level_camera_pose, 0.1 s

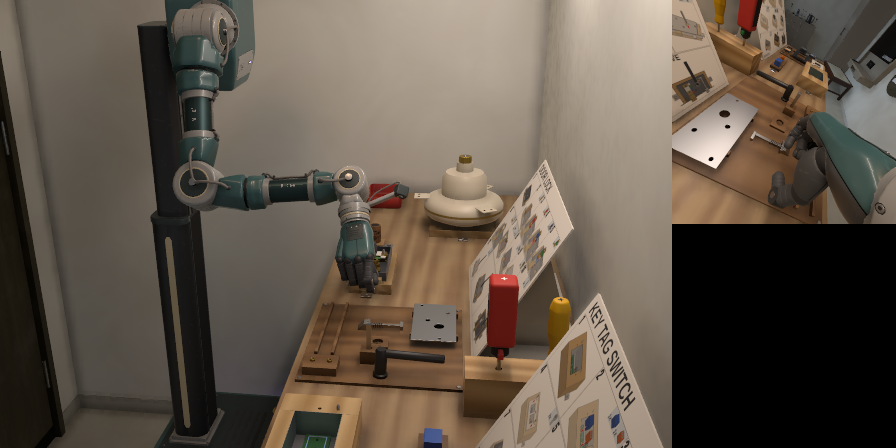R 62 637 1343, 21 97 -13, -15 -10 -98, 24, tips 16 16 109, 17 66 108, 6 44 74, -10 40 66, -21 39 60. Base. Camera 693, -1 35 94, 100 2 0
R515659586521597487485490402024t500500500i500500500m500500500r500500500l500500500 B500500500

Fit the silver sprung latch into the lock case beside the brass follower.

R515663576515598491487493401015t501509498i501498500
